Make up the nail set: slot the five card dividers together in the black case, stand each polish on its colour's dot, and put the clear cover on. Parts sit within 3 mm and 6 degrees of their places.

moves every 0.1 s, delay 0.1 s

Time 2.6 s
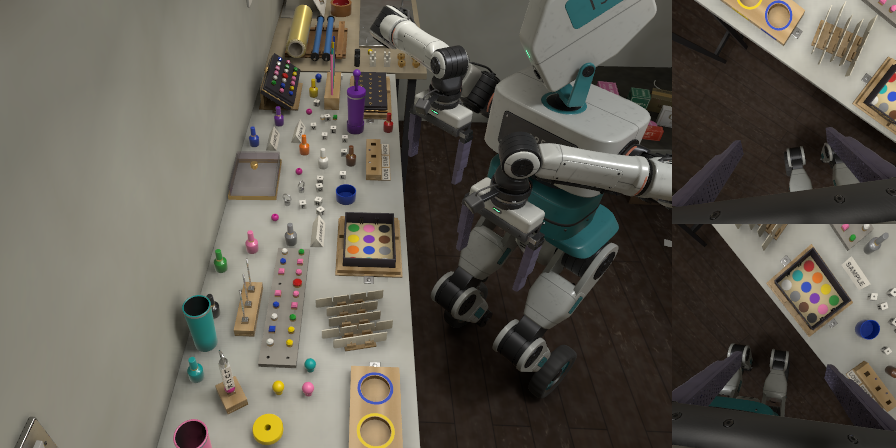C543 R557704515500600500434500576128e531649584 L575705436500600500434500575128e649651434

hold
R500498500 L500498500
R500493500e500493500 L500493500e500493500
R500487500e500486500 L500487500e500486500
R500481500e500481500 L500481500e500481500
R500477500e500479500 L500477500e499479501
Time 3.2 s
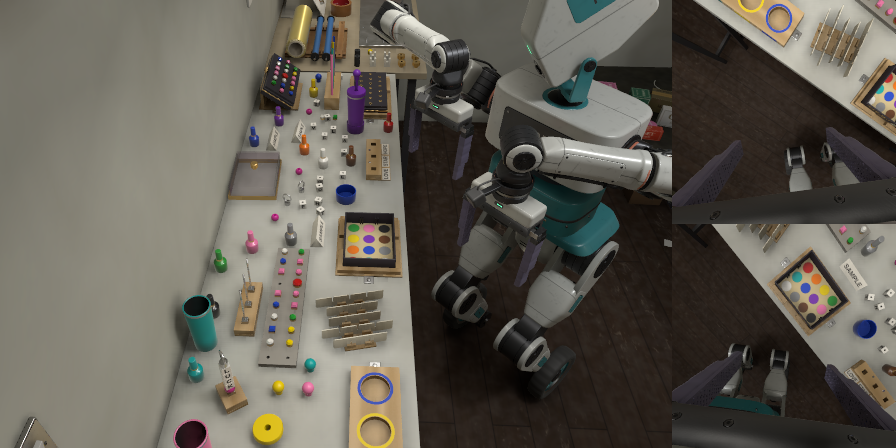C543 R557699515500600500434500576128e532644584 L575699436500600500434500575128e649646435

R500475500e501478500 L500475500e499478501
R500478500e500479500 L500478500e500479500
R500479500e500479500 L500478500e500479500
R500479500e500479500 L500479500e500479500
R500479500e500479500 L500480500e500479500
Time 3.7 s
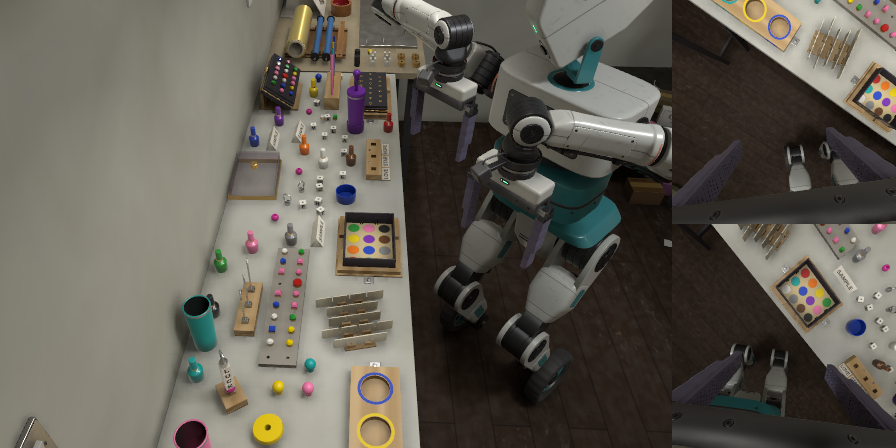C543 R557687515500600500434500576128e532635584 L575688436500600500434500576128e649636435

R501480500e500480500 L500480500e500479500
R500481500e500480500 L500480500e500480500
R500480500e500480500 L500480500e500480500
R500480500e500480500 L500481500e500480500
R500480500e500480500 L500480500e500480500
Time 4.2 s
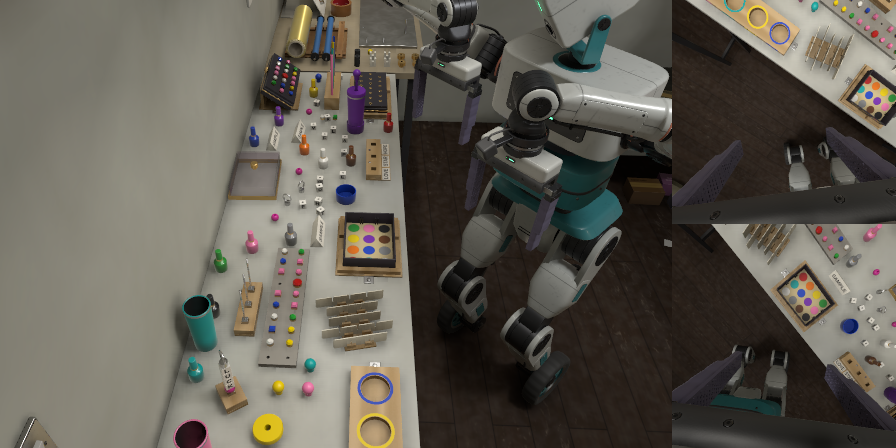C543 R557676515500600500434500576128e532623584 L575676436500600500434500575128e649625435

R500480500e500480500 L500480500e500480500
R500481500e500480500 L500481500e500481499
R500486500e499482500 L500486500e501482498
R500492500e498488500 L500492500e501487498
Re499495500
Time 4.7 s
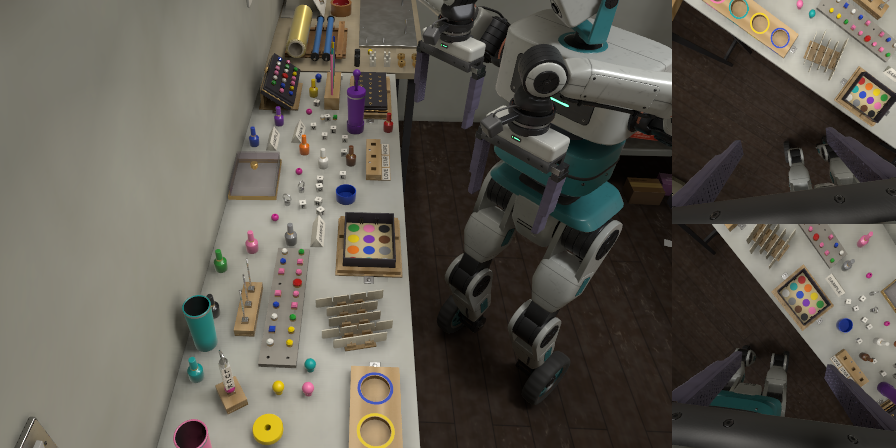C543 R557666515500600500434500576128e531611584 L575667436500600500434500575128e649613434

hold
hold
hold
hold
B504500493
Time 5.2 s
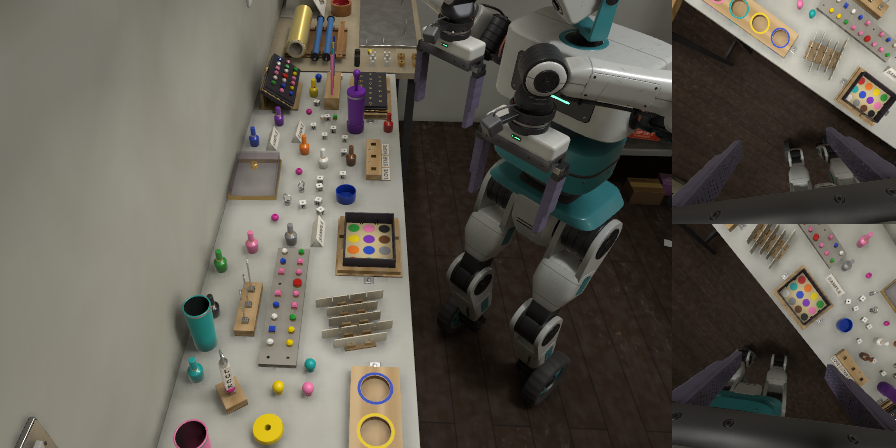C543 R557666515500600500434500576128e531611584 L575667436500600500434500575128e649613434

B513500481
B523499466
B532499453
L497501500 B540498443
R499500501 B545497435
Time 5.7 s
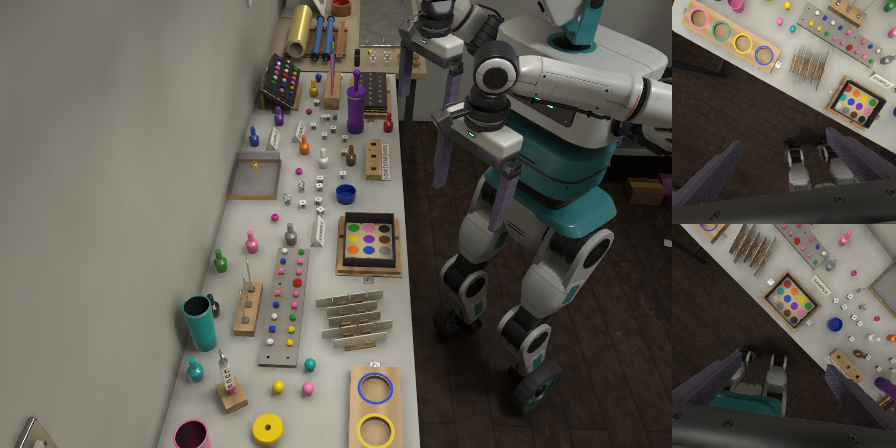C543 R545666518500600500444500583128e528611589 L554667438500600500444500583128e631613429

B548497430
L499500501 B548497428
B547497429
B544497434
B540498442
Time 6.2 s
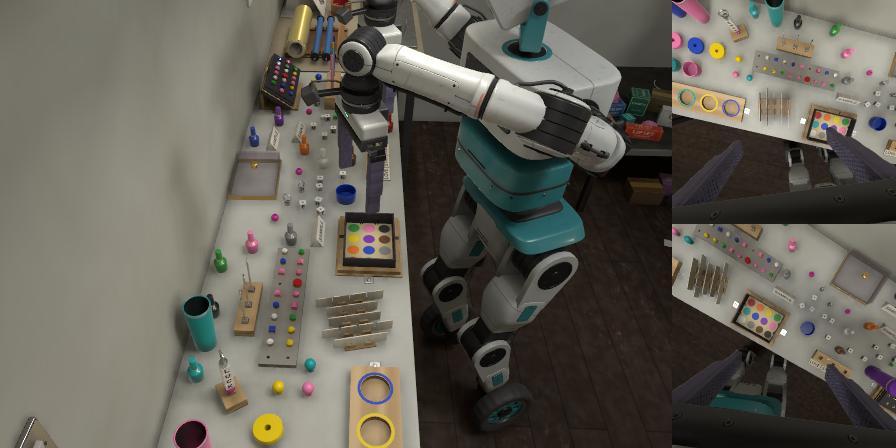C543 R516666533500600500470500595128e521611607 L502667454500600500470500595128e569613423

B533498452
B524499464
B514499478
L503499499 B505500491
R502499499
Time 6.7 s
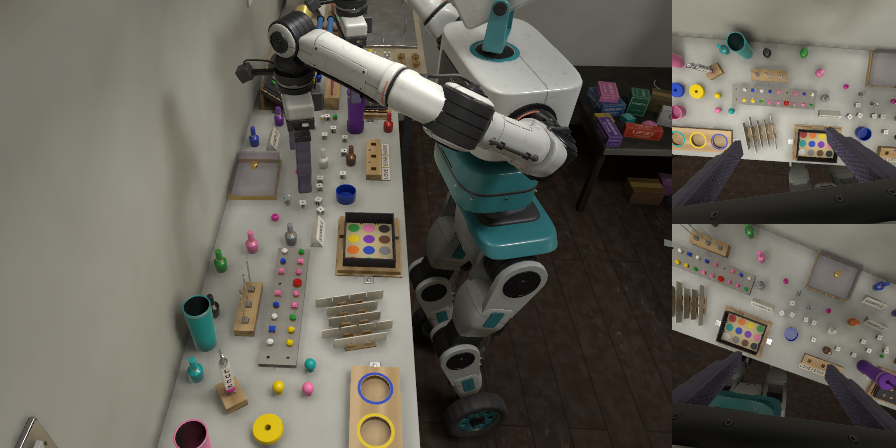C543 R506666542500600500482500598128e520611615 L482667465500600500482500598128e545613425

hold
R500500499
hold
hold
R500500500
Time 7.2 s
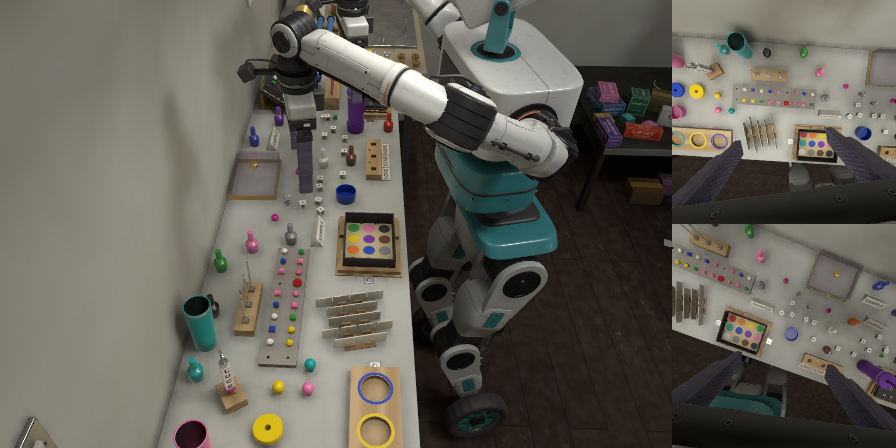C543 R507666541500600500481500598128e520611614 L483667464500600500481500598128e546613425

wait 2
R497506510 L503510499500500500460
R494512521 L507521497500500500460
R490518532 L510531496500500500460
R487523540 L512539495
R486526545e514525536 L514545494e506514482
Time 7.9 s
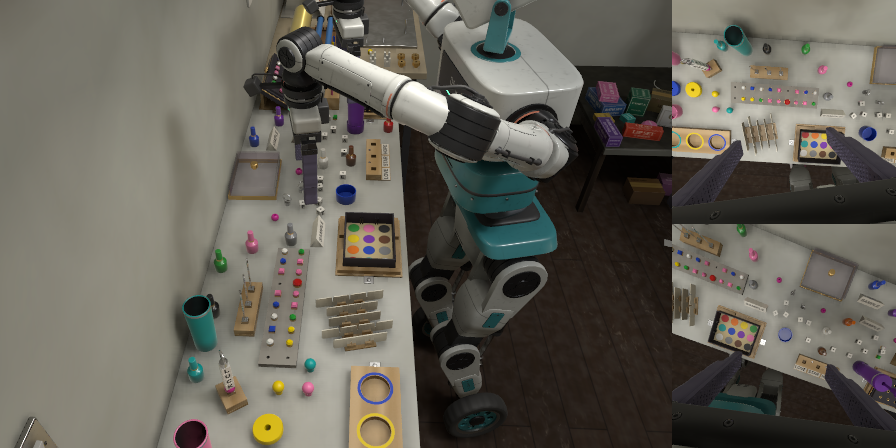C543 R504671549500600500481500598128e520616622 L485675463500600500482500598128e547616421

R486526546e517525534 L514547494500499500460e506514483
R486526546e517526532 L515547494500499500460e505516484
R485527546e518527529 L515547494500500499460e504516485
R485527546e520526526 L515548494500500499466e502517487
R486525544 L515548494e502518488
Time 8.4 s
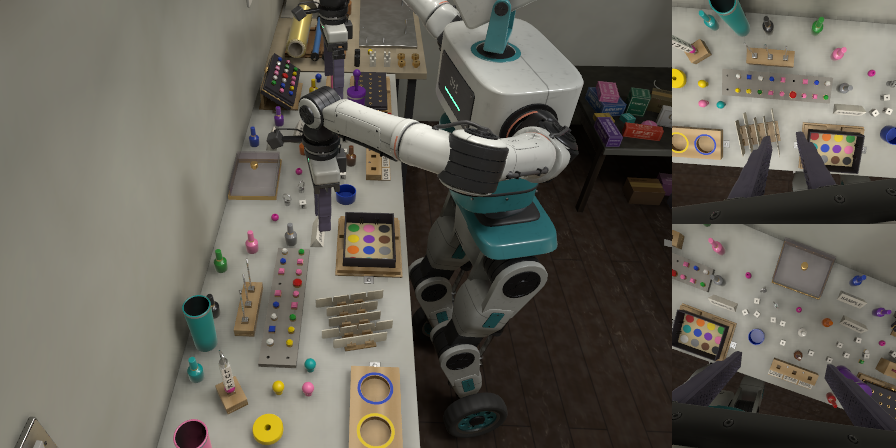C543 R495686574500600499481501598128e529631640 L493701460500600500481500598028e550624411

R489521537 L515547494e501519490
R492516527 L515547494e501518491
R495508515 L514547494e500517493
L514545494e500518493
L513540495e499517495
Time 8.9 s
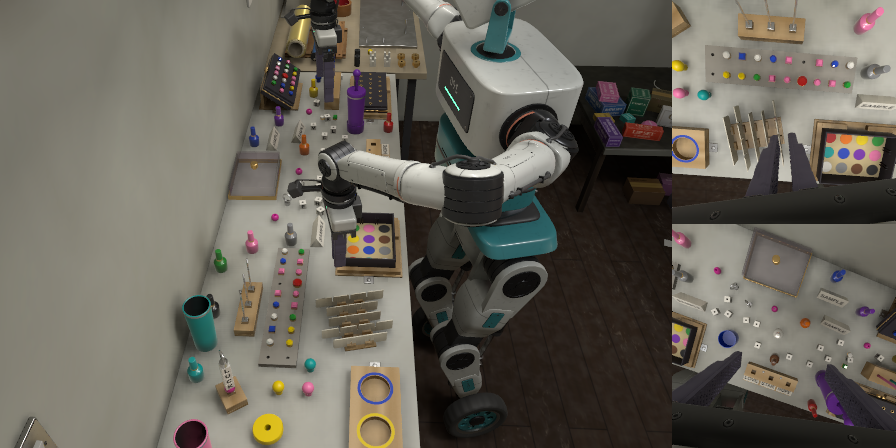C543 R489696592500600499481501598128e537641649 L502727457500600500481500598014e550634406

L511534496e500519494
L508525497e502520493
L505517497e502514495
L503509498e500507499
L501503500
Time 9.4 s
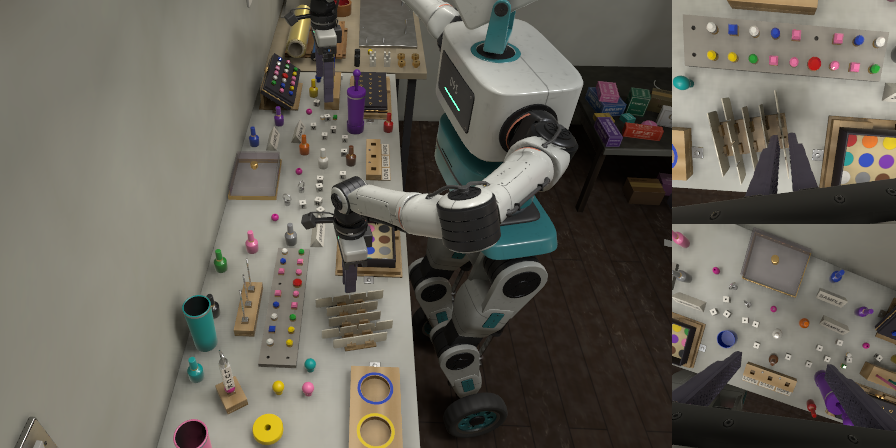C543 R489696592500600500481500598128e537641649 L507744455500600500481500598014e550644403

hold
hold
L500509499
L500517498
L500518498
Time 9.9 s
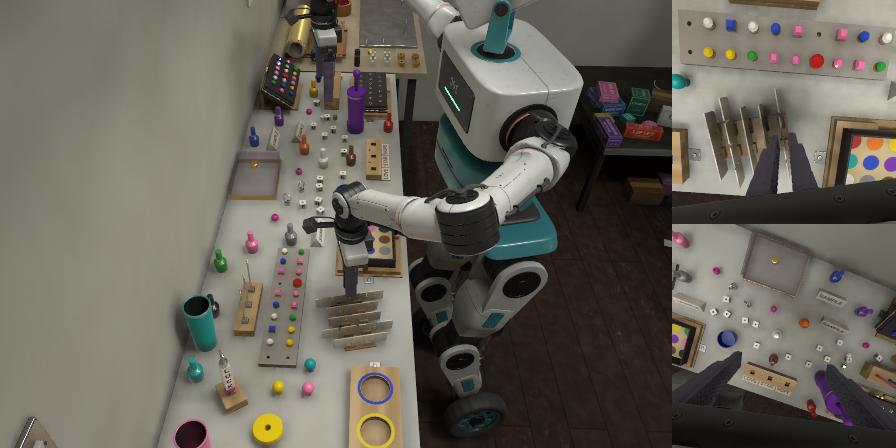C543 R489696592500600500481500598128e537641649 L507748455500600500481500598014e550645403

L500514499
L500508500
hold
hold
L500500500500500500486
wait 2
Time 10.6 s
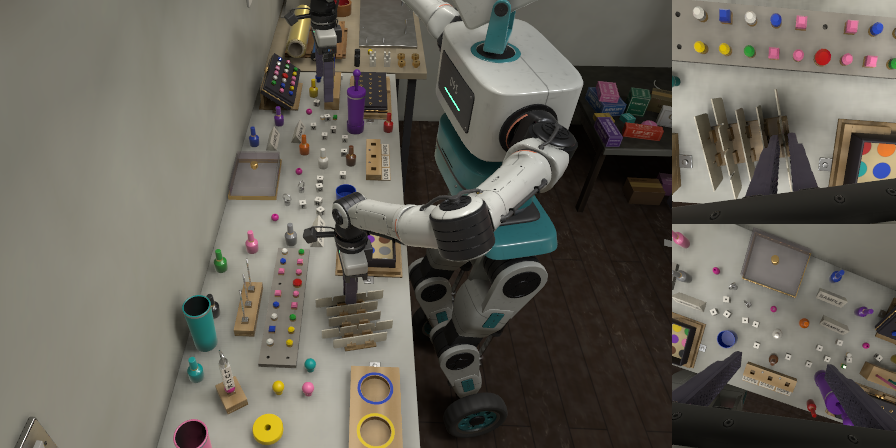C543 R489696592500600500481500598128e537641649 L507753454500600500481500598014e549648404

hold
hold
hold
L500492500
L500482500500499500500
L500473501500494500500
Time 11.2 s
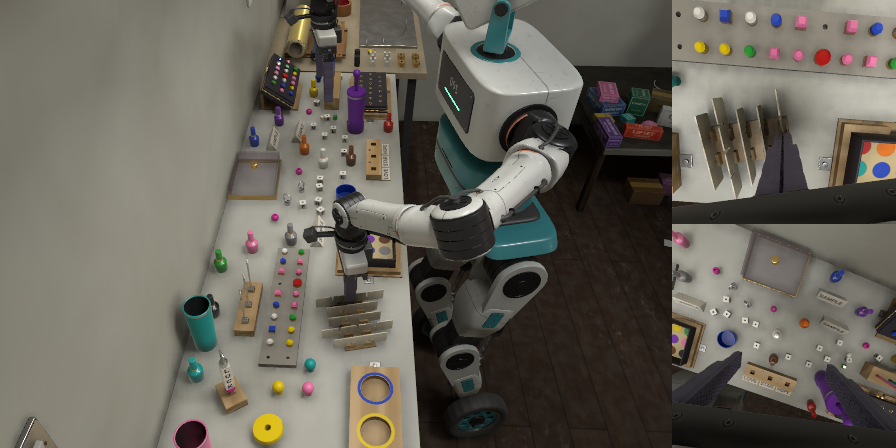C543 R489696592500600500481500598128e537641649 L507751454500600500481500598001e549648404

L502468504500488500500
L506466514500480500500e502482502
L509468525500474500500e495480509
L513477535500471500500e488483515
L516487541500470500500e482488520
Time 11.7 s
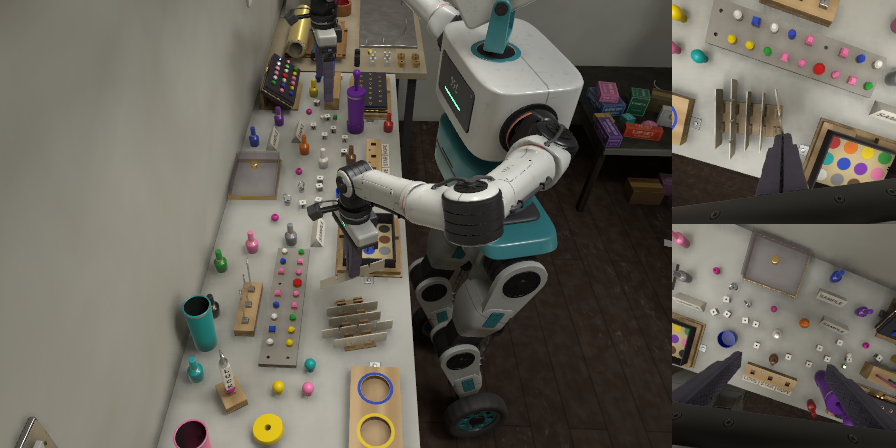C543 R489696591500600500481500598128e537641649 L510735460500600500454500589001e551639404

L517494543500470499500e478490524
L517498544501470499500
L517500545501469500500
L517501544501470500500
L516503540500472500500
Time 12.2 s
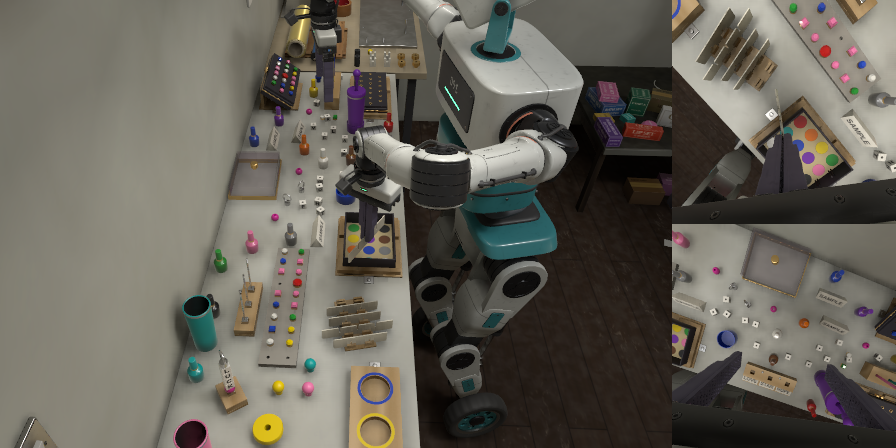C543 R489696592500600500481500598128e537641649 L518731484500600500413500549001e538634418

L514508535500475500500
L510514525501479500500e486504526
L506518515501482500500
L502517507501488500500
L501514502501495500500
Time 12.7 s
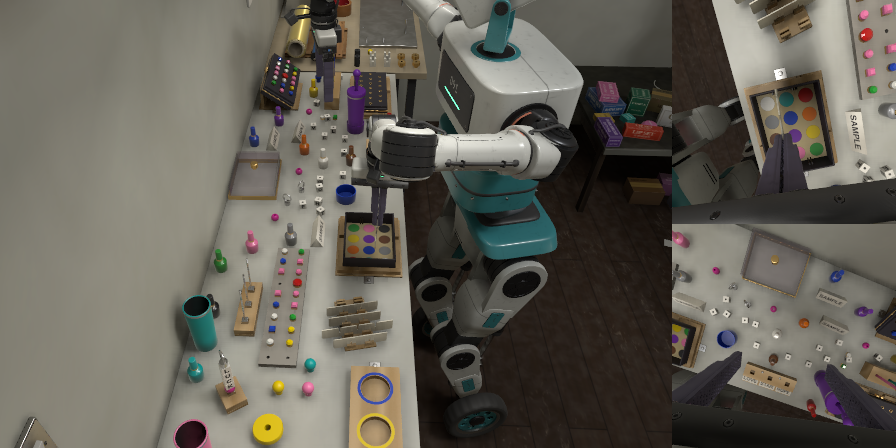C543 R489696592500600500481500598128e537640649 L524738501500600499400500505001e528636435

L500508500
hold
hold
hold
L501503499
L501507499
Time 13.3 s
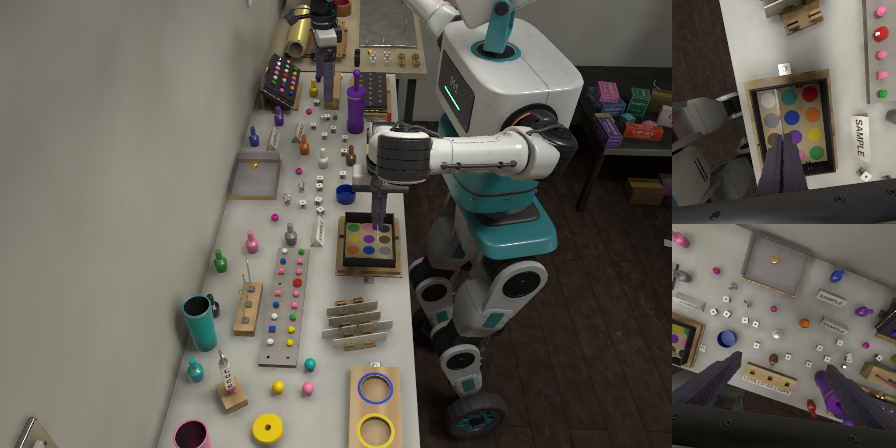C543 R489696592500600500481500598128e537640649 L524741501500600500400500503001e527638435

L501509499500499500500
L500509500
L500508500
L500507500
L500507500
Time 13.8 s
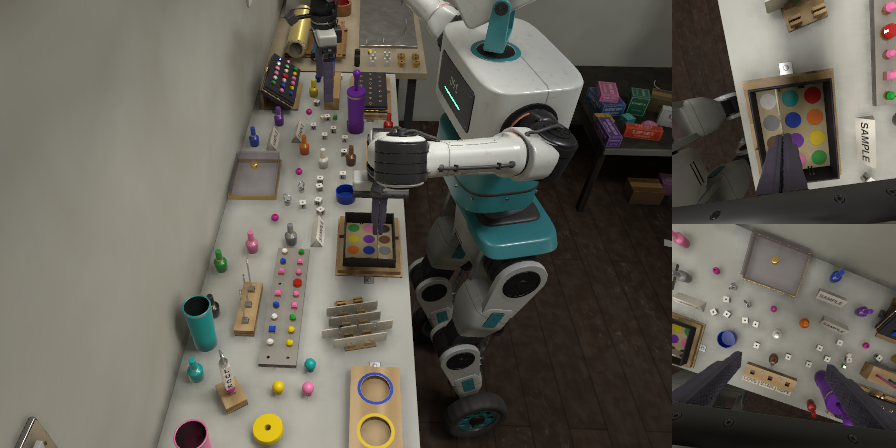C543 R489696592500600500481500598128e537640649 L525745501500600500400500502001e527640435

L500507500
hold
L500501500
hold
hold
L500506500
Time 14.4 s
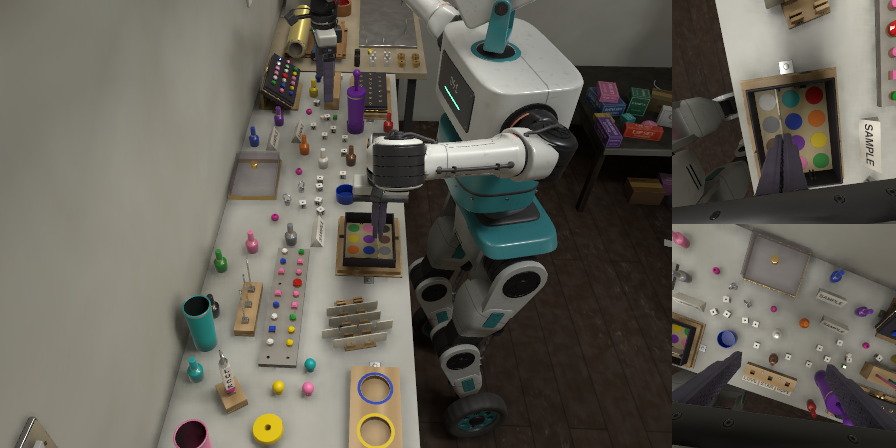C543 R489696592500600500481500598128e537640649 L525747501500600500400500502001e526642436

L500511500
L500511500
L500508500500500500513
hold
hold
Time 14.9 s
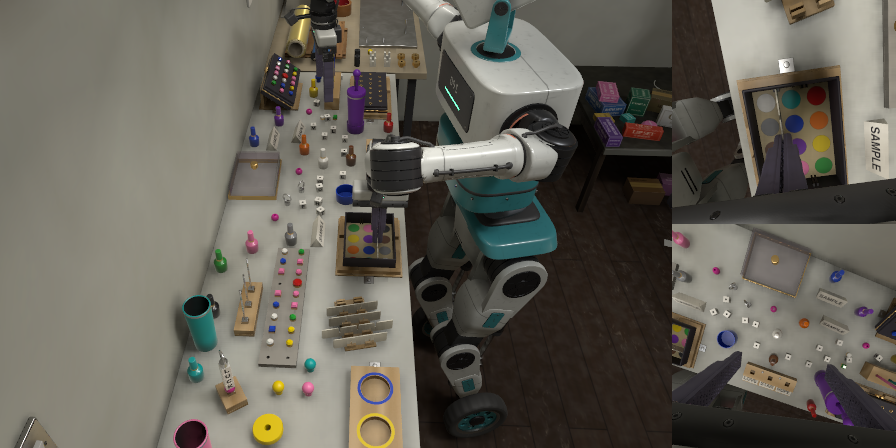C543 R489696592500600500481500598128e537640649 L525752501500600500400500502001e525645437

hold
hold
hold
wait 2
L500490500500501500500
L499478498500502500500e505482495
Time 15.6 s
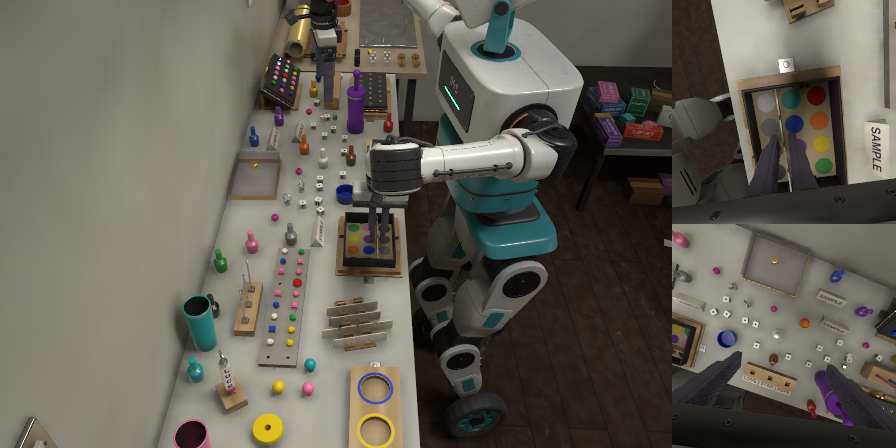C543 R489696592500600500481500598128e537640649 L525752501500600500400500502014e525645437

L498468490500510500500
L496464481500519500500
L493472467500523500500
L490484455500525500500
L490494450500525499500
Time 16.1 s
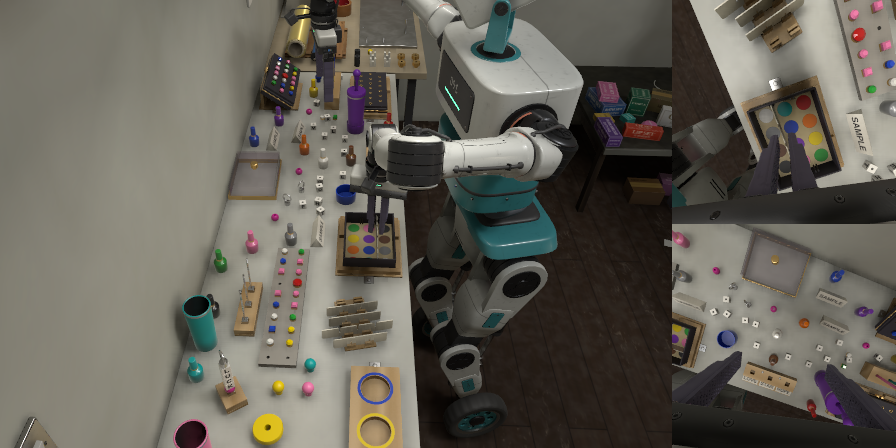C543 R489696592500600500481500598128e537641649 L523736492499600501404499526014e533635426

L489499449499525499500
L489501448499526500500e531502467
L489500448499526500500
L489500449499526500500e533511470
L489501449499526500500e533518472
